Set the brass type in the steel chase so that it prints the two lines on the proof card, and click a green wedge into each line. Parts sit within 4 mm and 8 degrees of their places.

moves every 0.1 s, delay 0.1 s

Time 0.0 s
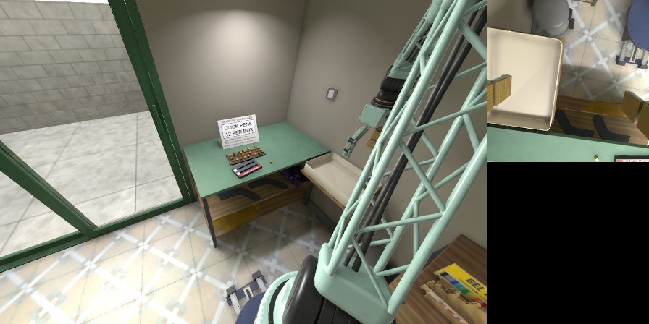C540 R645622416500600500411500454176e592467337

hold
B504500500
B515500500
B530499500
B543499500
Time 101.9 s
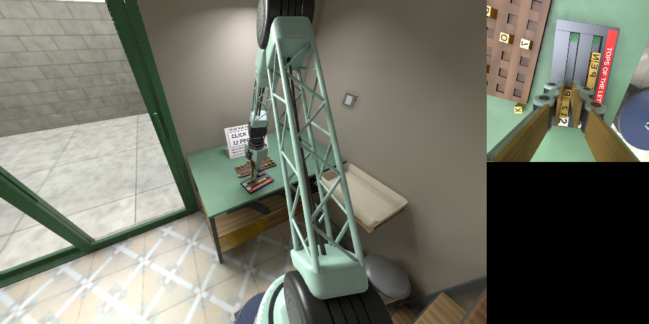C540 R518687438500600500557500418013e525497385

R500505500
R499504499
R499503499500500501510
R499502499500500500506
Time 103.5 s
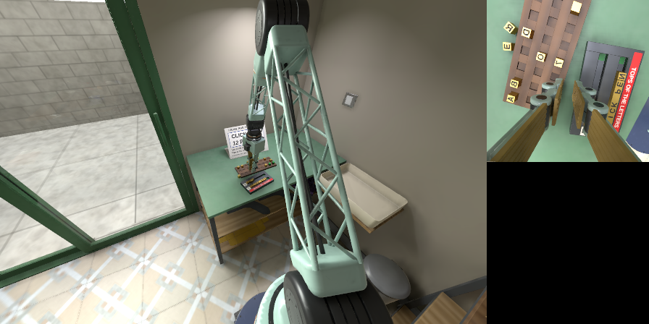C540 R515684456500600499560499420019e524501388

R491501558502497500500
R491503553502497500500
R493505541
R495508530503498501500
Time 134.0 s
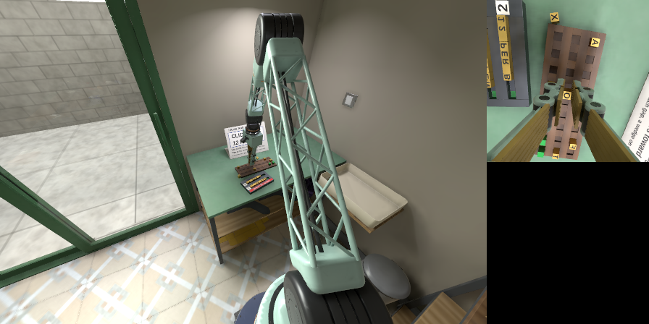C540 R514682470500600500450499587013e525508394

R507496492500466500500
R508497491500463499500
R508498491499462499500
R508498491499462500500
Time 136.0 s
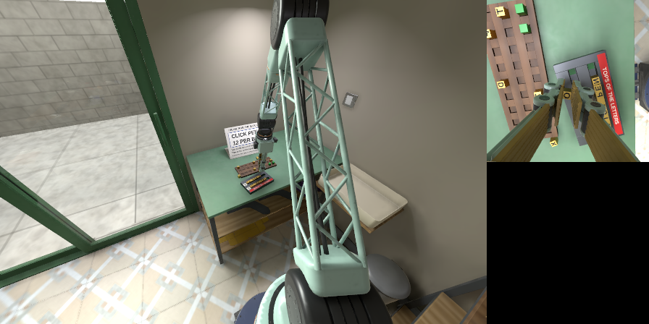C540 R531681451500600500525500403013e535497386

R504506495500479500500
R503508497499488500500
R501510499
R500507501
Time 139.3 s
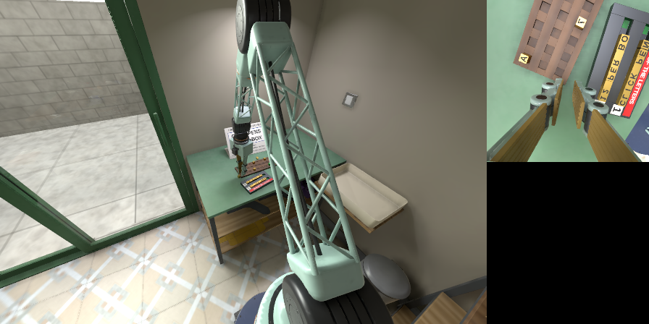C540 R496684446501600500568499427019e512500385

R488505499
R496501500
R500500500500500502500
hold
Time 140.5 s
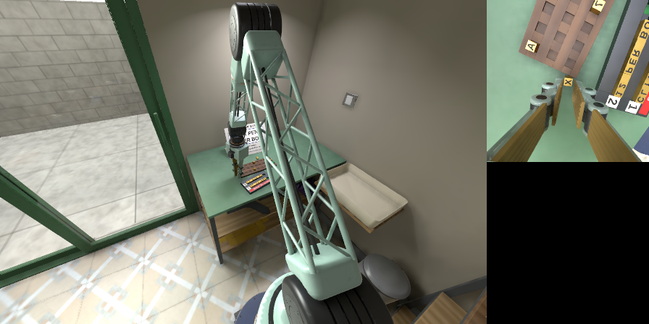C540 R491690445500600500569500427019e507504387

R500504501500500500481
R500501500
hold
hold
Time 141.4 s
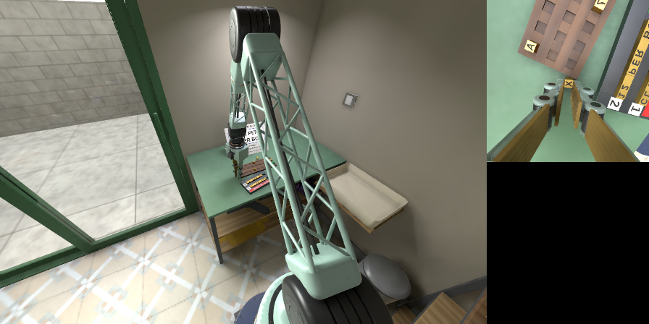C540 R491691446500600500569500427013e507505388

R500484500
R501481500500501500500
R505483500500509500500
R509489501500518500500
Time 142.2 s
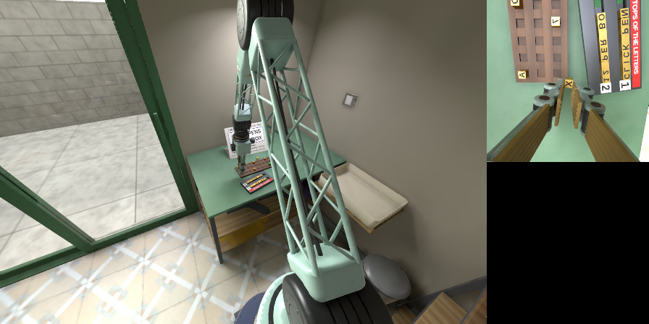C540 R498680446499600500524500403013e513498383

R521499502500543499500
R521500503499542499500
R520500503500542499500
R520499503500543499500
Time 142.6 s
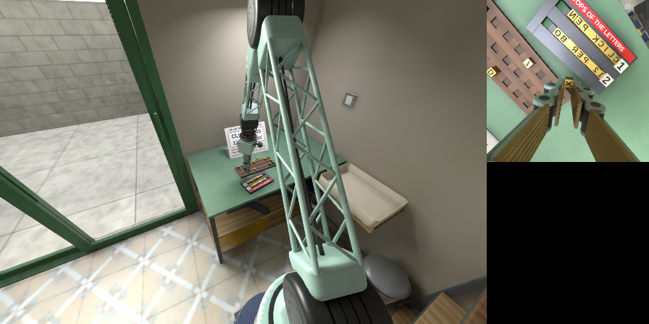C540 R508680447499600500451500413013e520497384

R521499502500543499500
R521500502500543500500
R520500502500543500500
R521500503500542499500
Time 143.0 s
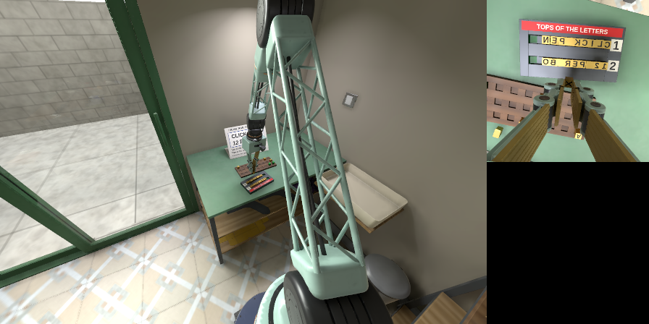C540 R516680448499600500411499455013e525496385

R521500503500542499500
R521500502500542499500
R521501502500543499500
R520502502500543499500
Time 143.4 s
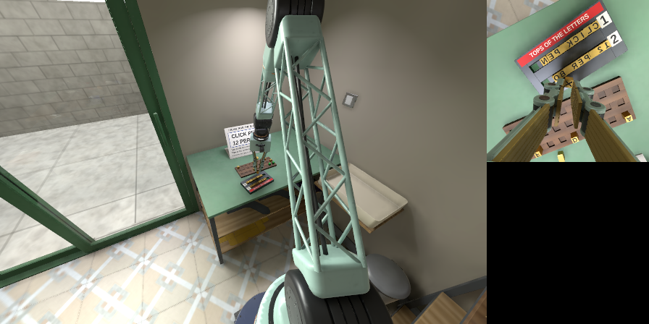C540 R526680449500600500402500519013e531496385

R520504502500542500500
R518505502500539500500
R515507502500531499500
R510508501500521499500
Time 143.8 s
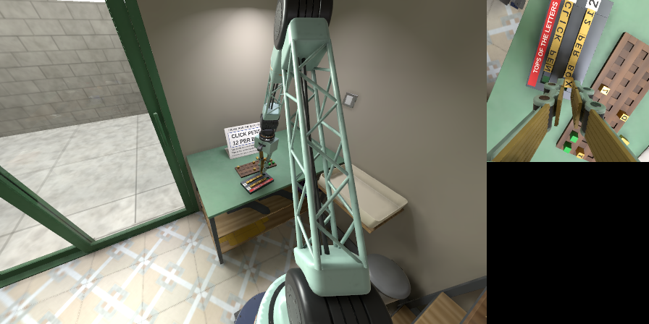C540 R535682450500600500435500576013e537498387

R505509500501510499500
R501509500
R500505500
hold
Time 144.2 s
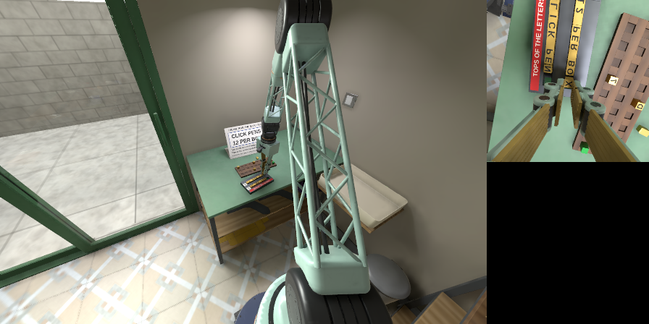C540 R536686451500600500442500582013e538500389

hold
hold
R500501500
R499503500
R499504500499501501500
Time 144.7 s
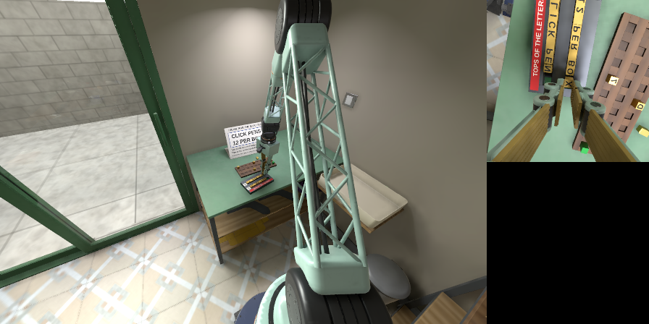C540 R536686451500600501442500581013e538501389

R500505500
R500505500
R500506499
R499505499
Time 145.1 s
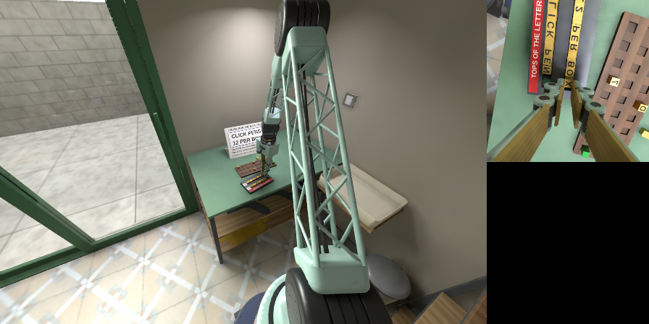C540 R536688451500600499443500582013e538502390

R498504499
R498502499500500500510
R499501499500500500506
hold
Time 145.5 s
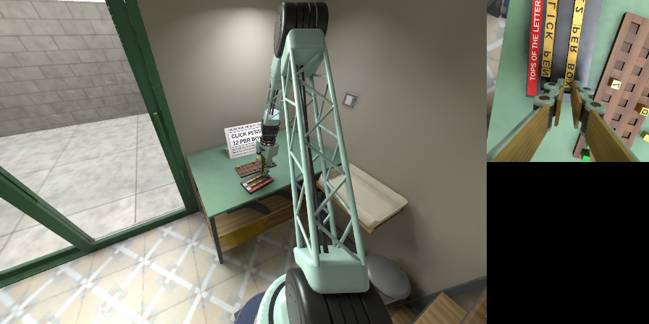C540 R535690450500600500443500582013e538503391

hold
hold
hold
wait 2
R500495500
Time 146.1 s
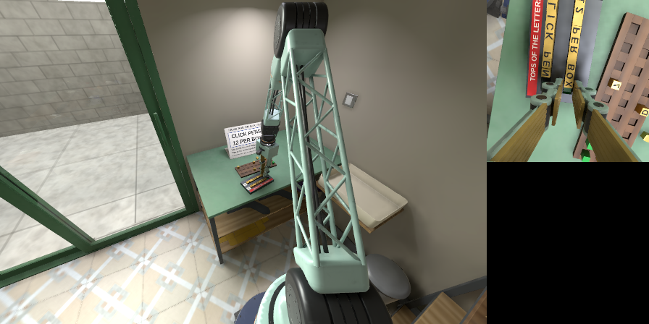C540 R535690450500600500443500582019e538503391

R500490502500498500500
R498487511500492500500
R496488524500484500500
R494491539500473500500
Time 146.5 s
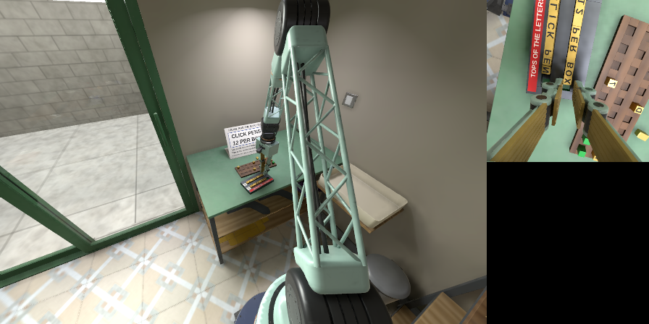C540 R535685454500600500436500577019e537502390

R492496550500465500500
R491500556500461500500
R491501558501460500500
R491501558502460500500
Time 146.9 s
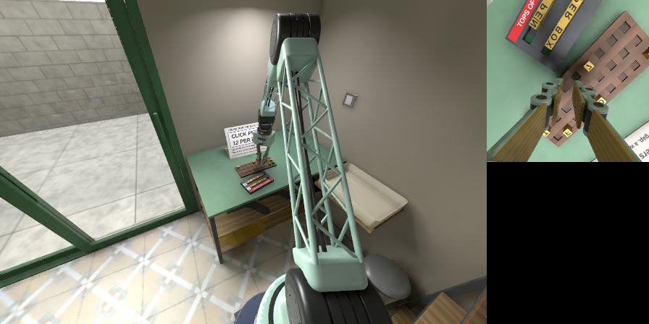C540 R531683475500600498405501532019e535514399

R491503556503462501500
R493506546503469501500
R495508534503477500500
R497507519503487500500
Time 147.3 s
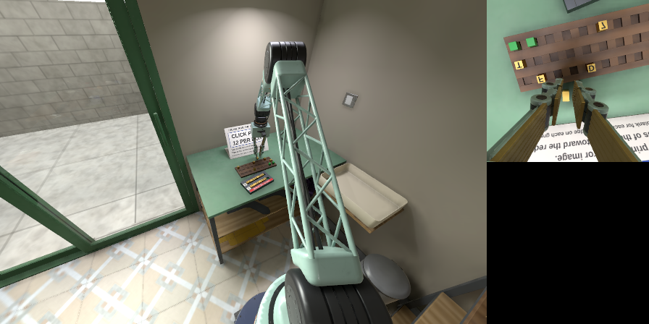C540 R528684495500600497401500485019e533526406

R499503507
hold
hold
R501505500
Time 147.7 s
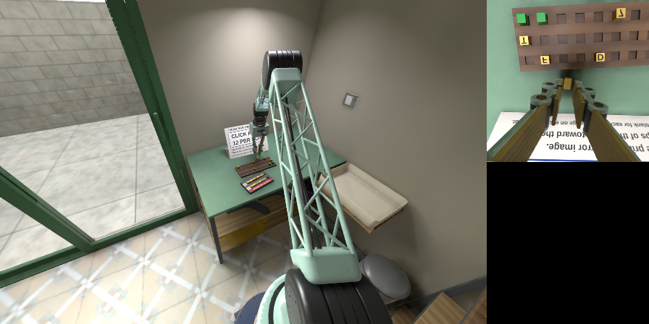C540 R527686500500600499404500473019e533530408

R501510499
R500514499
R500513500
R500512501
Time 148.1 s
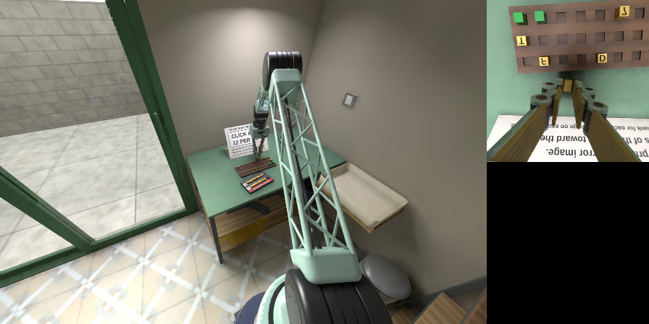C540 R527689500500600500404500474019e533531409

R500511500
R500507500
R500504500
hold
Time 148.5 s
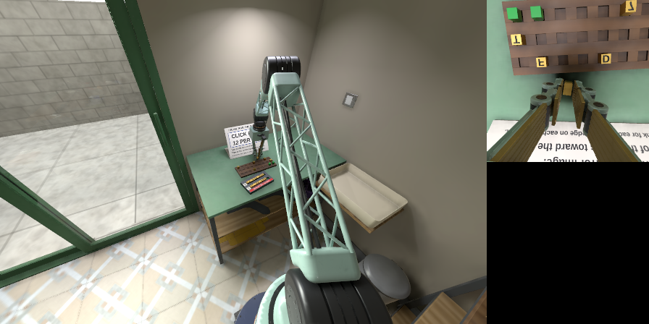C540 R527694500500600500404500474019e533534410

R500500500500500500481
hold
hold
hold
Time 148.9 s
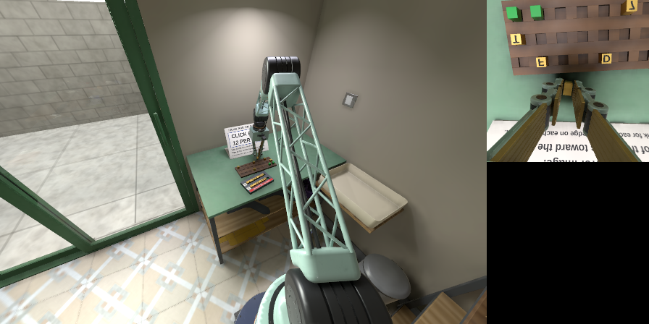C540 R527694500500600500404500474017e533534410

hold
hold
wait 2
R500495500
R500490500
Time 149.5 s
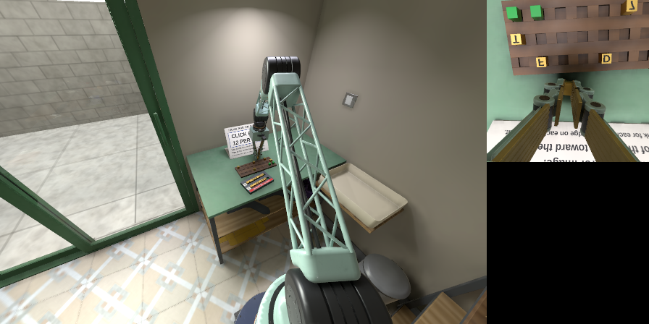C540 R527694500500600500404500474013e533534410

R500484499
R501481498500499500500
R506479492500493500500
R513481483499486500500
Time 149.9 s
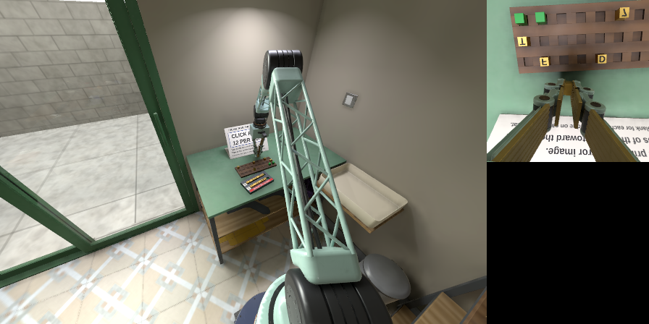C540 R528687499500600501404500471013e533529408

R521489471499478501500
R526495463499471500500
R529498459499467500500
R530499457498466499500
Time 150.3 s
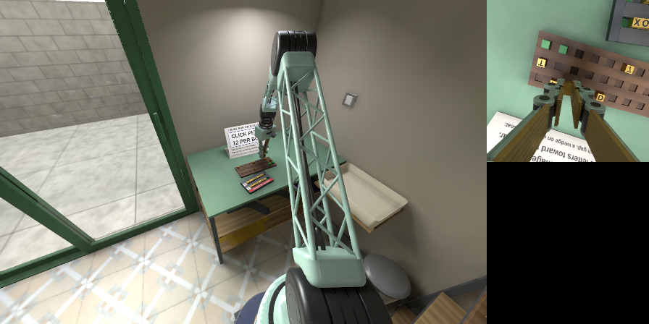C540 R537683486499600502422501438013e538517401

R531501457498466499500
R528502460498468499500
R523506467497473499500
R517510476497480499500
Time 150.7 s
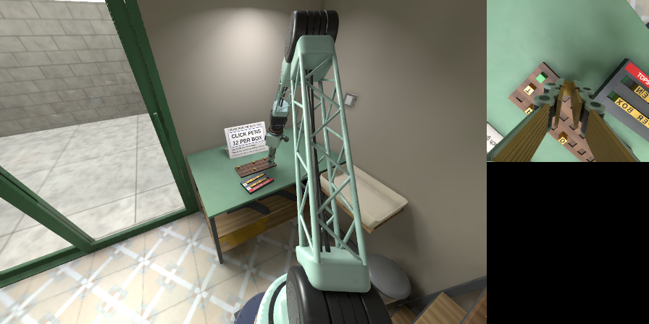C540 R551684467499600502466501406013e548506393

R510517487498489499500
R503521495
R500519500
R500514501
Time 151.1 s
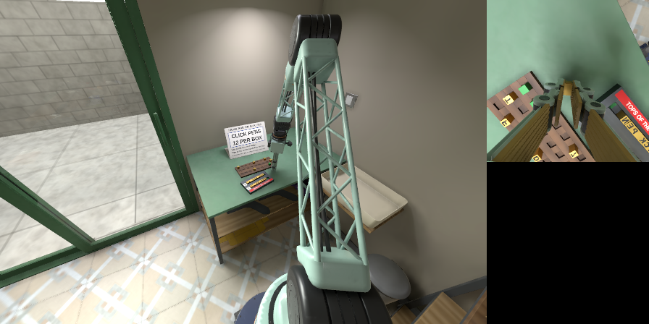C540 R554691463500600500475500403013e550509395

R500509500
R499506500501500500510
R500502500501500500506
R500501500
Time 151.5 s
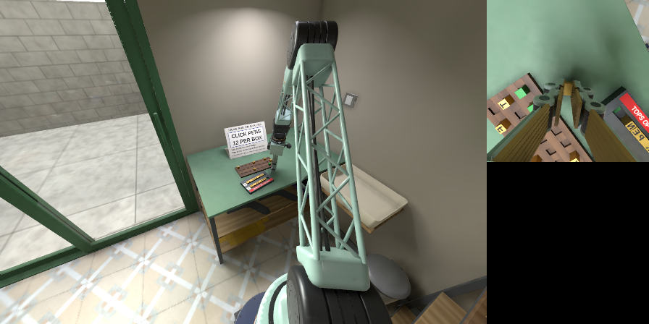C540 R554694463500600500475500403022e550512397

hold
hold
hold
R500495500
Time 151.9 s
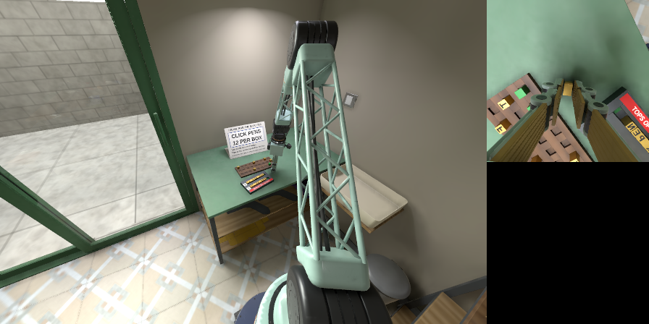C540 R554695463500600500475500403019e550512397

R500489500
R500483500
R500482500499500500500
R499485500498500498500
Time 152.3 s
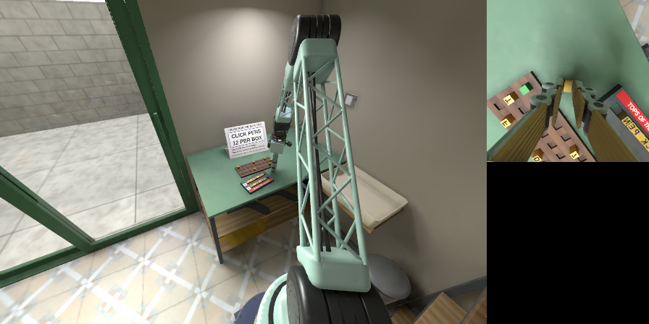C540 R554689463500600501475501403019e550509395

R498491501496500494500
R497495501491499487500
R496497502488499481500
R495498503488500473500
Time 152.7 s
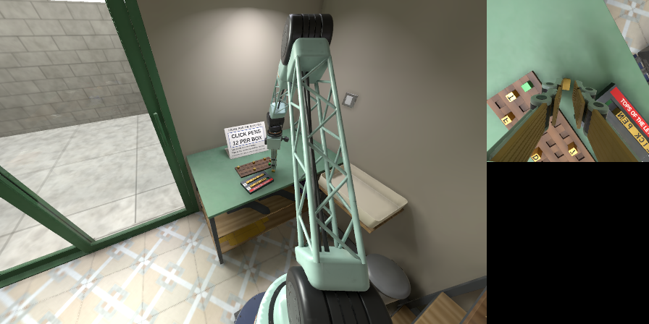C540 R553685463512599492476495403019e544508395

R495499502489500467500
R494500502492499463500
R495501501495498461500
R494502502498497466500
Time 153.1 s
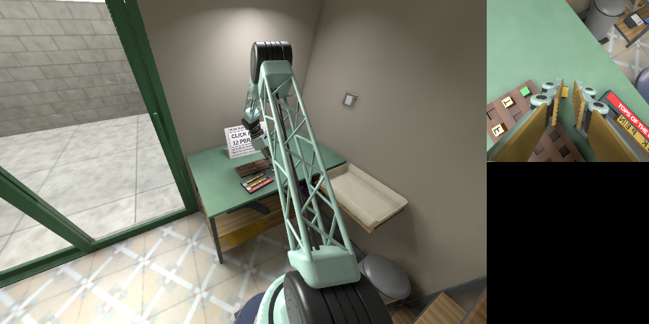C540 R551684464553582479472493404019e522524403

R495503502499496473500
R499502500499497483500
hold
hold
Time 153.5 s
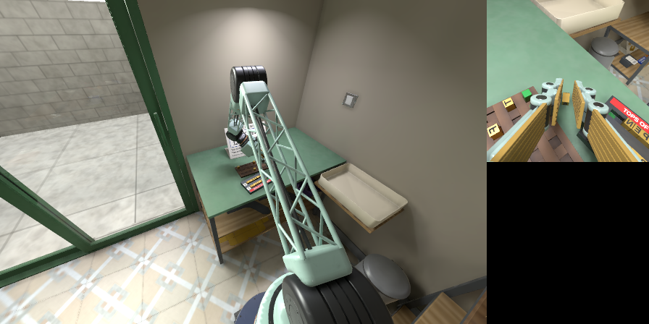C540 R549685464576562480474500403019e505541408

hold
hold
R500500500500500499500
R499502500
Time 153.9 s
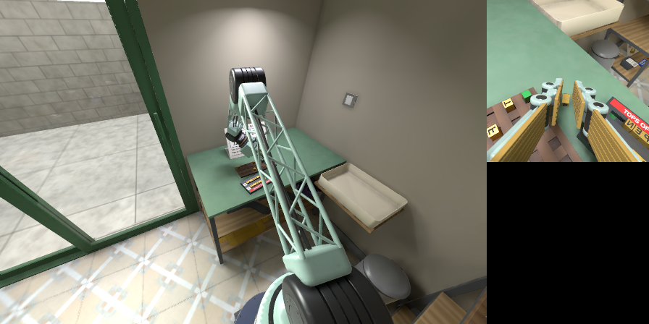C540 R549685464577561480475500403019e503542409

R499508500
R500512500
R501514500
R500513500
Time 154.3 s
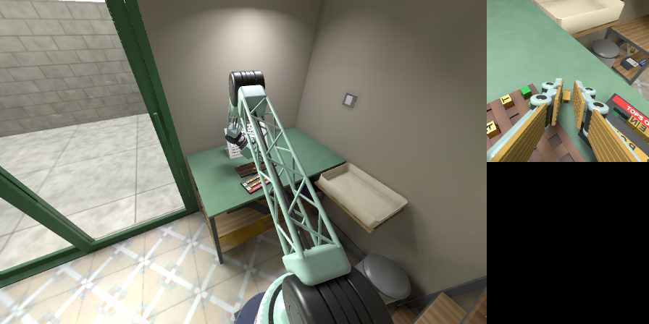C540 R549689464577560480475500403019e503546410

R500513500
R500510500500499500500
R500506500
hold
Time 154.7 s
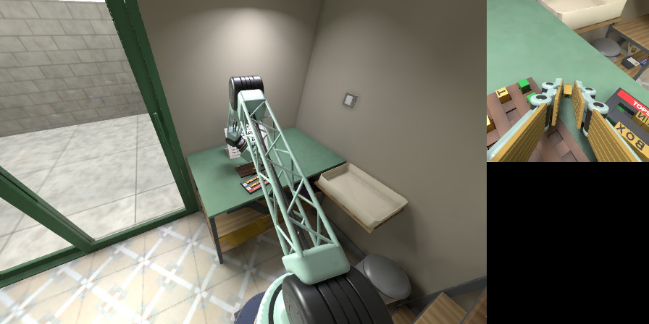C540 R549694464578560480475500403019e502550411

R500501500
hold
R500500500500500500481
hold
hold
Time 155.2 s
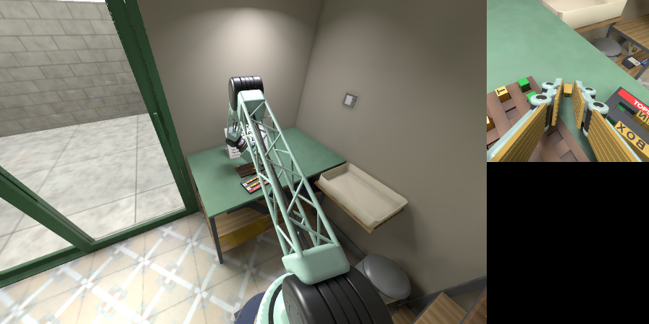C540 R549694464578560480475500403019e502550411

hold
hold
hold
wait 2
R500495500
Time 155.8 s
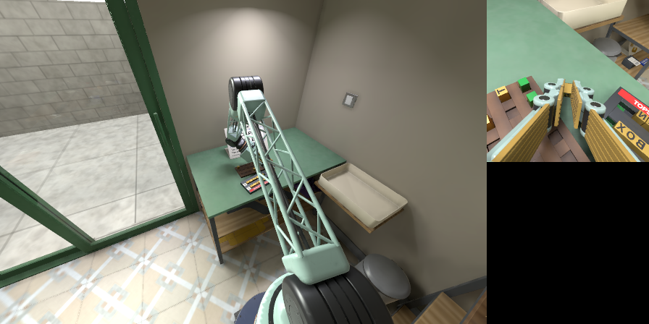C540 R549694464578560480475500403013e502550411

R500490500
R500484500
R500481500500501502500
R501482499498503508500
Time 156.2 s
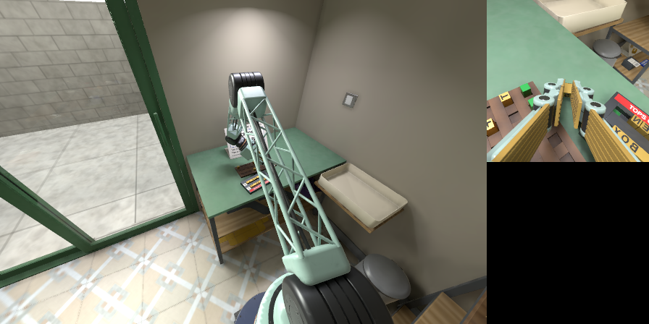C540 R549689464577560481476500403013e503546410

R503485499496505515500
R505488497494507526500
R507489497493508535500
R508491496495507540500
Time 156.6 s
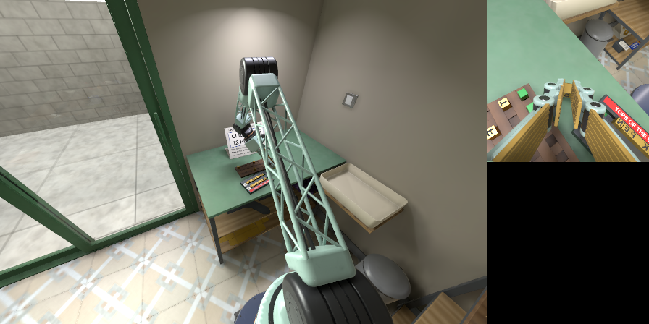C540 R551682463552580470471484406013e519530407

R508494496497506541500
R508497496501505540500
R508499496505504538500
R508500494508504536500
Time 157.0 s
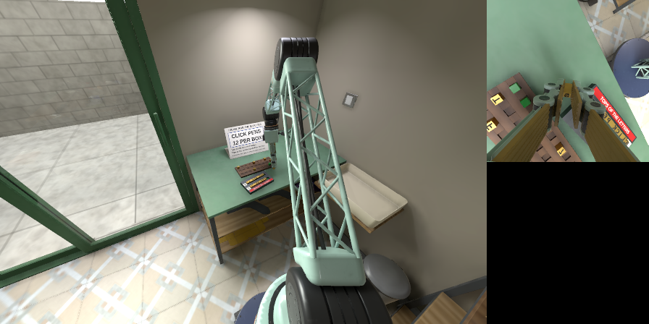C540 R553681461507594467479469407013e542521403

R507501493511505533500
R507502493513506530500
R506502493515507526500
R505503492517507522500
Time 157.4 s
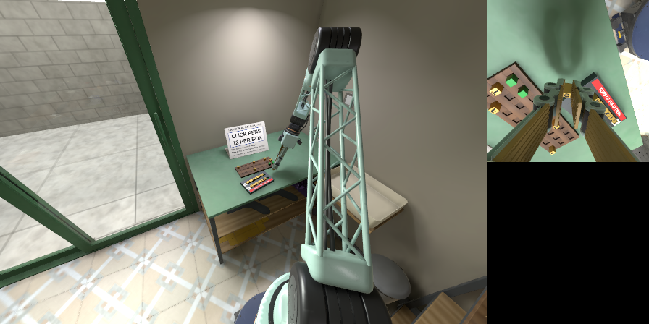C540 R556682458460591487485479403013e573514396

R504505491517507517500
R504506491516508513500
R503506493512507508500
R503506495507505505500
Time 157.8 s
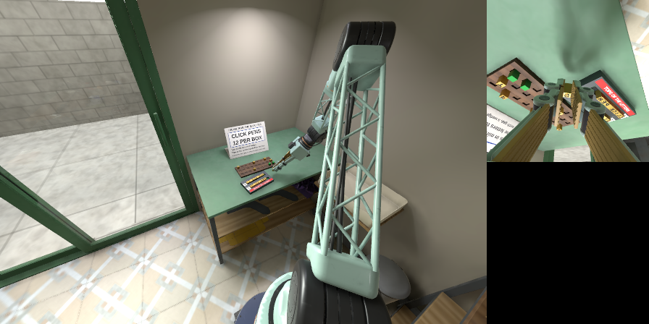C540 R557684454444582510478496402013e584512391

R501512497503502502500
R501519500
R500519500
R500515500
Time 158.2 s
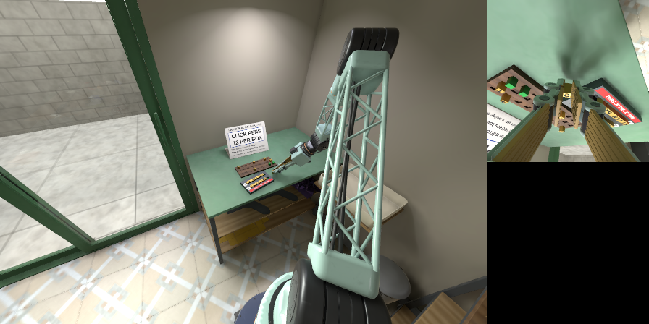C540 R557691453441580514476500403013e589517393

R500509500
R500505500500501500510
R500502500500500500506
hold
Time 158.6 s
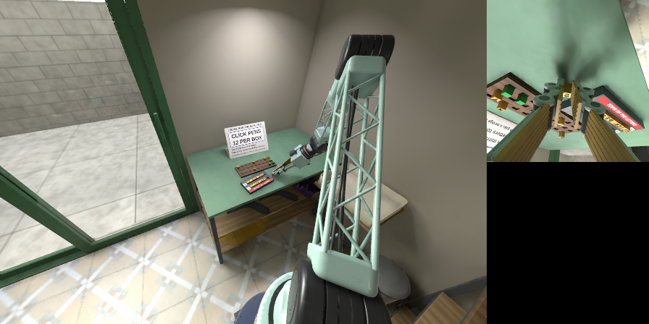C540 R558693453441580515475500403021e590519394

hold
hold
hold
R500495500
R500490500
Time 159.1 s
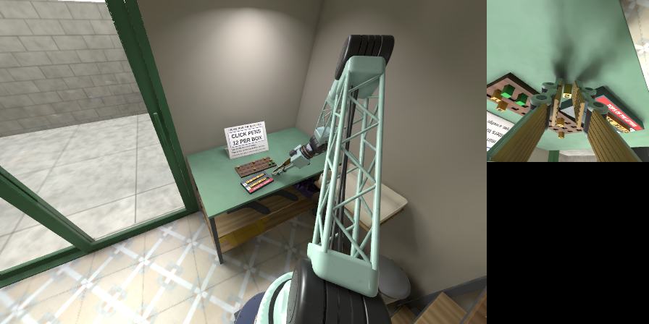C540 R558694453441580515476500403019e590519394

R500484499
R500481500501499499500
R500483501504493496500
R498489501507484491500
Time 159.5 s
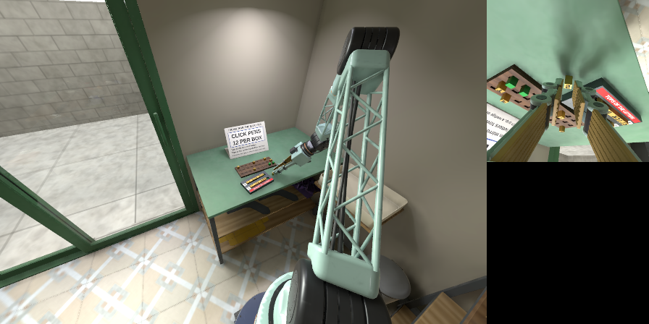C540 R558687453442580515476501403019e589514391

R496494503508474486500
R496496504509467482500
R496499505510462479500
R495500504510459478500
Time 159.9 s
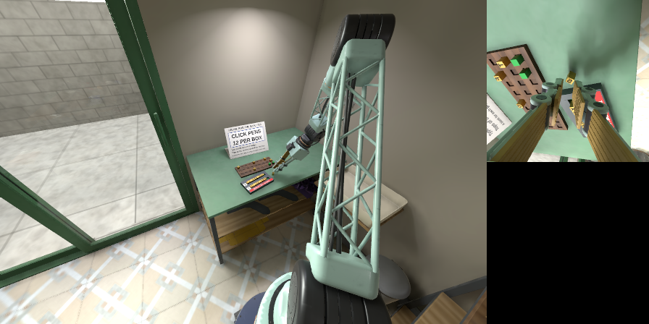C540 R557684454453588507513515402019e579508390

R494502505509457478500
R495504504508457479500
R495504503507460480500
R496503503505464483500
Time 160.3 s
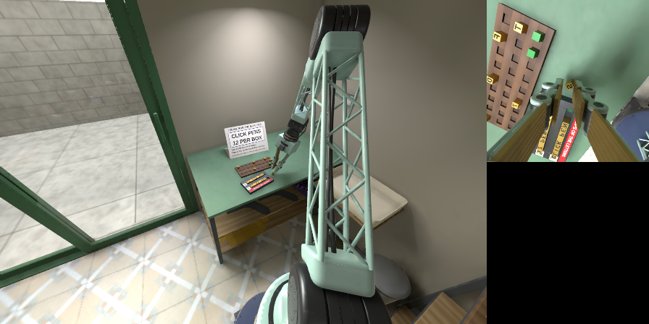C540 R554685456483598500578514439019e558503390

R496503503503471487500
R498503502501480490500
R498502501500490494500
hold
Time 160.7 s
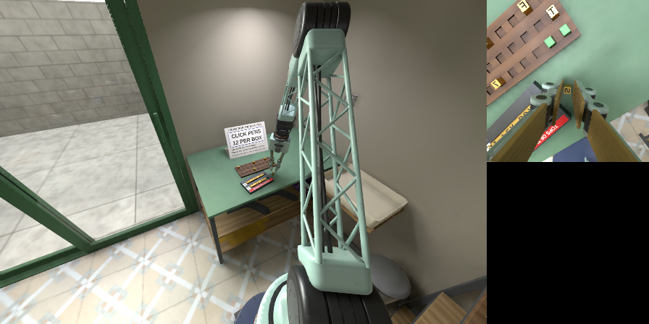C540 R553686457499600500597501474019e550503391

hold
R500500499500500500500
hold
hold
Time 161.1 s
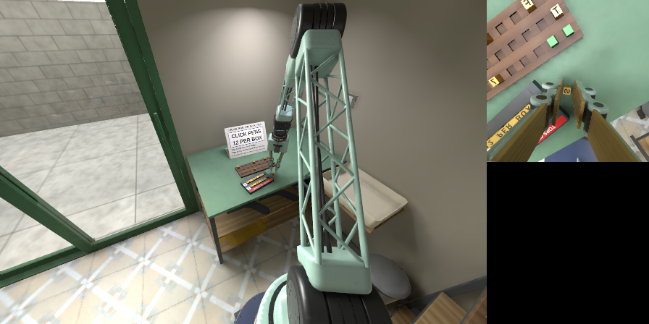C540 R553686457500600500597500475019e549503391

R499505500500499500500
R499510500
R500513500500499500500
R500511500
